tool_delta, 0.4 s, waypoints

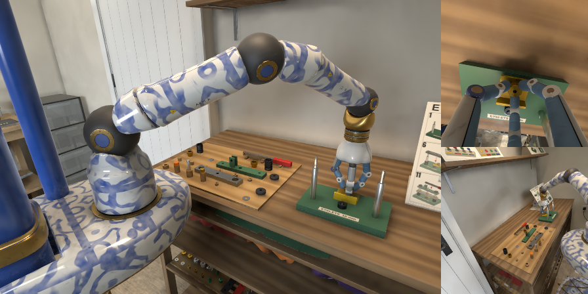R 349 415 661, 0 100 1, 56 0 -83, 18, tips 0 -16 146, 15 8 146, -15 9 146. Base. Camera 464, -2 38 93, 100 6 0

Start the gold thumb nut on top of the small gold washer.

R501500501500501603485t500511495i485493492m515490491 B500500500
